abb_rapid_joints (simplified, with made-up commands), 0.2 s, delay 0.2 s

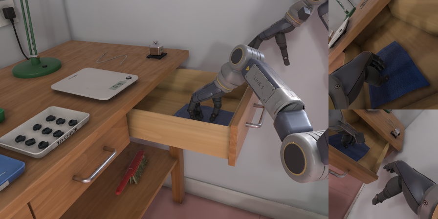R joints 87 25 -50 128 40 -105 -10, 356 -349 813, 0 0 -100, 100 0 0, 96, tips 15 -12 123, 21 106 124, 4 106 125, -13 107 122, -28 104 102. L joints -40 36 -11 69 -20 -79 48, 496 -139 688, 0 0 -100, -100 5 0, 22, tips 15 -29 124, 21 -66 125, 4 -66 125, -12 -66 122, -27 -68 109. Torso joints 435. Camera 259 604 1160, 40 -77 -49, -90 -43 -6
T_ROB_R: MoveAbsJ [87.5,24.7,-49.7,128.5,40.3,-104.9,-10.3], v10, fine, tool0;
T_ROB_R: g_MoveTo 96.0;
T_ROB_R: Set_thumb [14.9,-12.0,123.1];
T_ROB_R: Set_index [21.1,105.6,124.2];
T_ROB_R: Set_middle [3.9,106.3,125.3];
T_ROB_R: Set_ring [-12.6,106.7,121.6];
T_ROB_R: Set_little [-28.2,104.3,102.2];
T_ROB_L: MoveAbsJ [-40.4,36.3,-11.4,68.7,-20.3,-78.9,47.8], v10, fine, tool0;
T_ROB_L: g_MoveTo 22.2;
T_ROB_L: Set_thumb [14.9,-28.6,124.2];
T_ROB_L: Set_index [21.1,-65.5,125.3];
T_ROB_L: Set_middle [4.1,-66.2,125.3];
T_ROB_L: Set_ring [-12.4,-65.7,121.7];
T_ROB_L: Set_little [-27.4,-67.9,108.6];
Set_torso [435.2];

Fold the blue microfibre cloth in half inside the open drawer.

T_ROB_L: MoveAbsJ [-36.9,50.7,-8.6,49.1,-15.5,-73.6,42.2], v400, fine, tool0;
T_ROB_L: g_MoveTo 22.0;
T_ROB_L: Set_thumb [15.1,-28.4,124.0];
T_ROB_L: Set_index [20.9,-65.1,124.8];
T_ROB_L: Set_middle [4.1,-65.3,125.3];
T_ROB_L: Set_ring [-12.4,-66.4,121.8];
T_ROB_L: Set_little [-27.5,-67.8,108.6];
